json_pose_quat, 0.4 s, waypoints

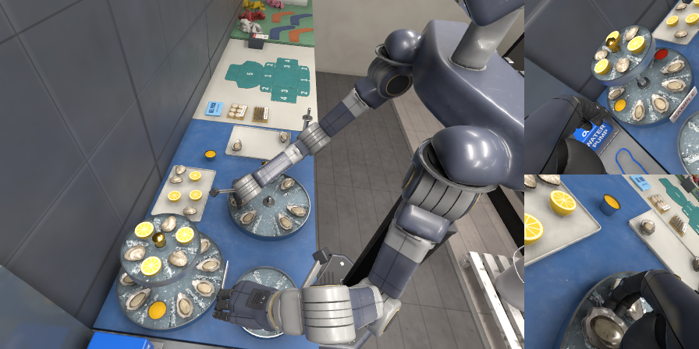R 498 -74 54, 0 0 -100, 27 -96 0, 43, tips 15 17 124, 24 75 125, 7 75 125, -10 42 56, -22 41 51. L 394 390 304, 0 0 -100, -94 34 0, 96, tips 15 12 123, 21 -106 124, 4 -106 125, -13 -107 122, -28 -104 102. Base. Camera 393 577 910, 2 -68 -73, -99 -10 6
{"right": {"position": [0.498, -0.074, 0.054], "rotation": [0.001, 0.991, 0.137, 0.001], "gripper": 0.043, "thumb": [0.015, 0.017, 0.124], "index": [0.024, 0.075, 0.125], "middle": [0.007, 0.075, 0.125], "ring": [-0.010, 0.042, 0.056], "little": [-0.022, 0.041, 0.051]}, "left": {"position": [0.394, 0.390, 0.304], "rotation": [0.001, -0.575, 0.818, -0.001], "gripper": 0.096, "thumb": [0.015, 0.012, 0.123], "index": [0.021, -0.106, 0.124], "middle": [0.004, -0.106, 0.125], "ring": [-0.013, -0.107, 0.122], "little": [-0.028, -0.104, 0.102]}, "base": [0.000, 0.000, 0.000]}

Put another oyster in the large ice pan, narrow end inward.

{"right": {"position": [0.498, -0.074, 0.042], "rotation": [0.000, 0.990, 0.138, 0.002], "gripper": 0.039, "thumb": [0.015, 0.018, 0.124], "middle": [0.007, 0.074, 0.125], "ring": [-0.009, 0.042, 0.056], "little": [-0.022, 0.041, 0.052]}}
